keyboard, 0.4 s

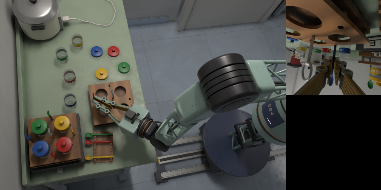R -65 1159 447, -80 29 53, -55 0 -84, 6. Camera 1267, 11 92 39, 99 -12 0

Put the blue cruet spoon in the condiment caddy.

> d1 f10 s1 x2
